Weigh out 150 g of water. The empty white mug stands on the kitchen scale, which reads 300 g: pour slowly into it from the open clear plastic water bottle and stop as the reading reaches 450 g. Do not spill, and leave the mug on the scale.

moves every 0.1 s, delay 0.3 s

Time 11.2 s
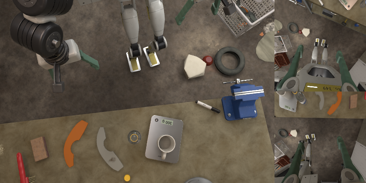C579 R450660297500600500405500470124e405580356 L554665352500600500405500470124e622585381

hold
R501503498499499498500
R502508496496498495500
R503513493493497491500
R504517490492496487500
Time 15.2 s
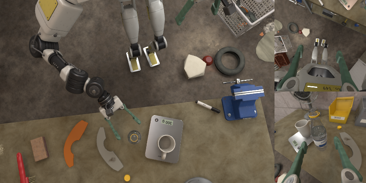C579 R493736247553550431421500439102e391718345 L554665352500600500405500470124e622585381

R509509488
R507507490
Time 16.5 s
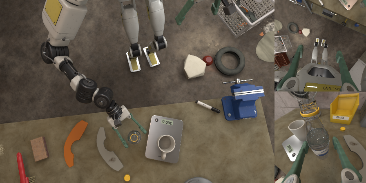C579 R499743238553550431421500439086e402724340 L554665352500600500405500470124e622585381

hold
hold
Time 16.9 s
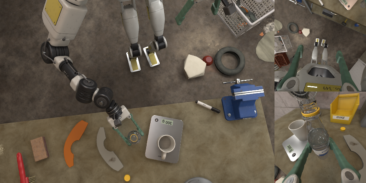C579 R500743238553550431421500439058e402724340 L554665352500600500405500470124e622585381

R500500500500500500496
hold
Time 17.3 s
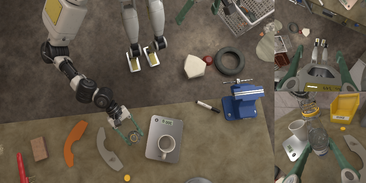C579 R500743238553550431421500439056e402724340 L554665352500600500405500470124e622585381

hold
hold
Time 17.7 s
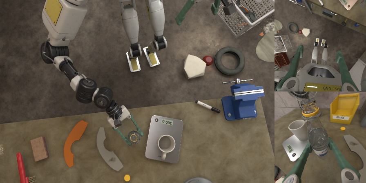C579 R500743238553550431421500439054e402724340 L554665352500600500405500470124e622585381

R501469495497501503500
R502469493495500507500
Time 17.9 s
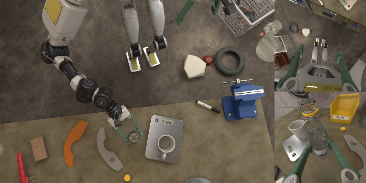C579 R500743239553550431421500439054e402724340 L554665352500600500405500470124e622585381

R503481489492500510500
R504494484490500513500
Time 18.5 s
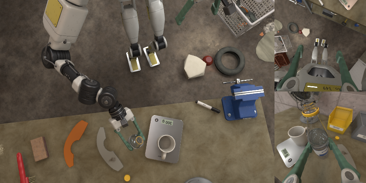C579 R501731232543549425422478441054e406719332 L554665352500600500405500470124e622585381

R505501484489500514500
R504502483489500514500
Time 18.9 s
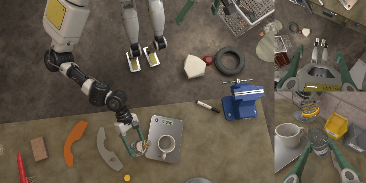C579 R503732225533545417430453446054e410719329 L554665352500600500405500470124e622585381

R504501486490500512500
R503500486490500512500
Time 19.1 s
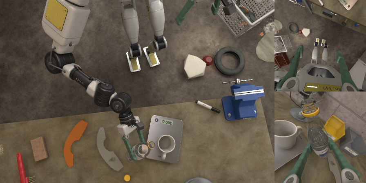C579 R504733221529542414435442451054e411718327 L554665352500600500405500470124e622585381

R503500487491500511500
R503501489492500510500
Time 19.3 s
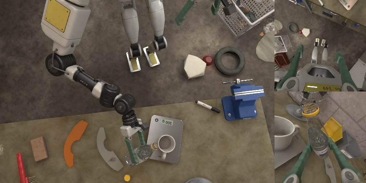C579 R505734217524537410441432456054e413716324 L554665352500600500405500470124e622585381

R503500491493500508500
R502500492494500507500e509493492
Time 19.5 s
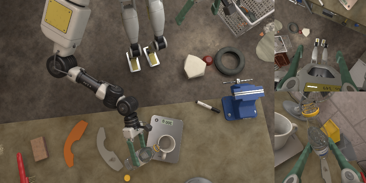C579 R505734214521533408448424461054e416714322 L554665352500600500405500470124e622585381

R502500492495500507500
R502500493496500506500
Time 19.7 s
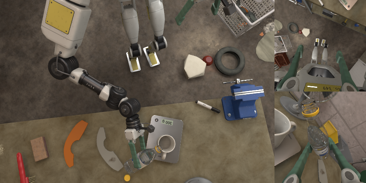C579 R506734212519529406454418465054e418713320 L554665352500600500405500470124e622585381

hold
hold
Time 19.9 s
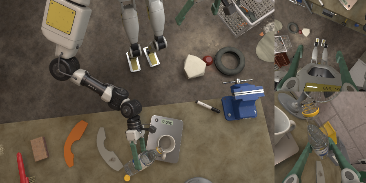C579 R506734210518526405458415469054e420712318 L554665352500600500405500470124e622585381

hold
hold
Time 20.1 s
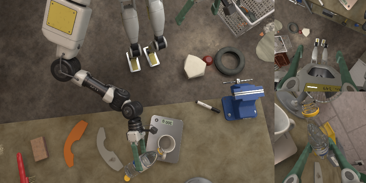C579 R507735209517524404461412471054e422711317 L554665352500600500405500470124e622585381

hold
hold
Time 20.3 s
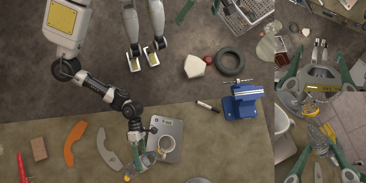C579 R507735208517524404461413471054e422711317 L554665352500600500405500470124e622585381

R500499500498500503500
R500500500496500505500
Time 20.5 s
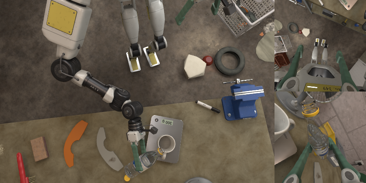C579 R507734209517524404461413471054e422711317 L554665352500600500405500470124e622585381

R501501501494500507500
R501502501494500508500
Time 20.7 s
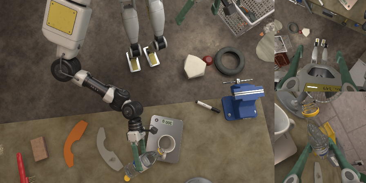C579 R507735208517524404462412471054e422711317 L554665352500600500405500470124e622585381

R502502501494500508500
R501501501495501507500
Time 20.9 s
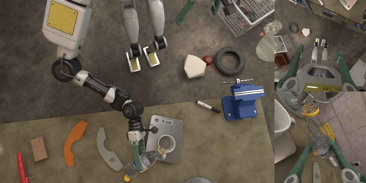C579 R507735208516522404466410474054e423711316 L554665352500600500405500470124e622585381

R501499502496500505500
R500498501496500505500
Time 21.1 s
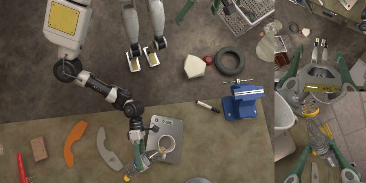C579 R507735209514518403471407478054e424711316 L554665352500600500405500470124e622585381

R500498501496500504500
R501498501497500503500
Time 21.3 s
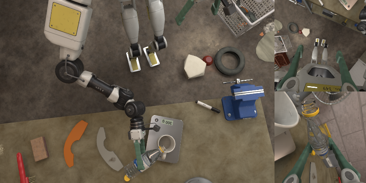C579 R507736209513516402476405482054e426711315 L554665352500600500405500470124e622585381

R500497500498500503500
R500496500498500503500
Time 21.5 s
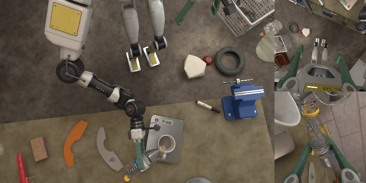C579 R507735209513513402479403485054e427711315 L554665352500600500405500470124e622585381

hold
R500497500499500501500
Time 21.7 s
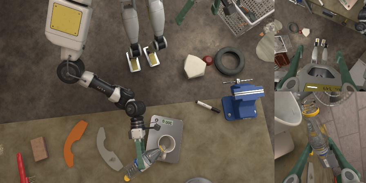C579 R507735209513511401481403486054e428711315 L554665352500600500405500470124e622585381

R500497500499500502500
R500497500
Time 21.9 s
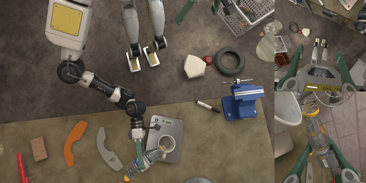C579 R507735209513510401483402488054e428711315 L554665352500600500405500470124e622585381

R500497500499500501500
hold
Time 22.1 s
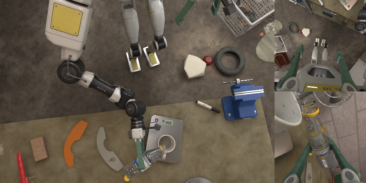C579 R507734209512510401484402488054e428711314 L554665352500600500405500470124e622585381

R500498501499500501500
R500498501
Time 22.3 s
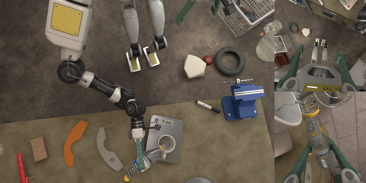C579 R507734209512510401485402488054e428711314 L554665352500600500405500470124e622585381

R500498500
R500498500499500501500
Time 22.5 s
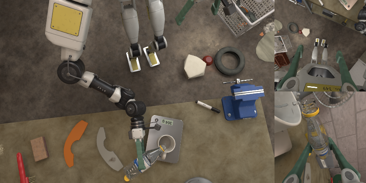C579 R507734209512509401486402489054e428710314 L554665352500600500405500470124e622585381

R500498500
hold
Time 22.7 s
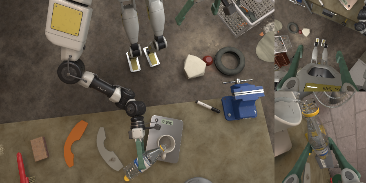C579 R507733209512509401486402489054e428710314 L554665352500600500405500470124e622585381

R500498500
hold
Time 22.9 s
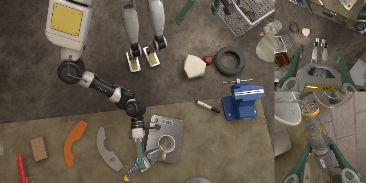C579 R507733209512508401487401490054e428710314 L554665352500600500405500470124e622585381

hold
hold
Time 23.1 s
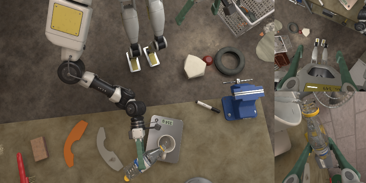C579 R507733209512508401487401490054e428710314 L554665352500600500405500470124e622585381

hold
R500498501
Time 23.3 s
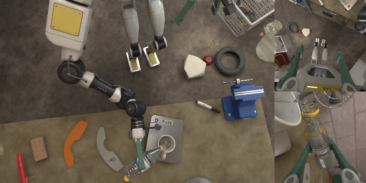C579 R507733209512508401487401490054e428710314 L554665352500600500405500470124e622585381

R500498501499500501500
R500498500
